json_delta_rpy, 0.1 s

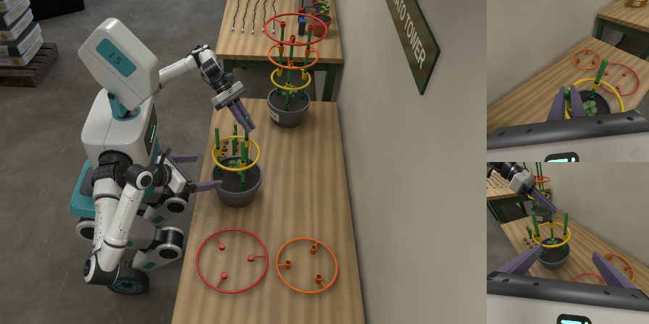R 368 -228 344, 65 56 -52, 63 -78 -5, 128. L 514 3 326, 55 -47 -69, -65 -76 1, 13. Base. Camera 507 -1111 1333, -1 68 -73, 100 1 -1

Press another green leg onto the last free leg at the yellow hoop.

{"left": {"position": {"x": 0.1, "y": 0.1, "z": -5.8}, "grip": 0.00}}
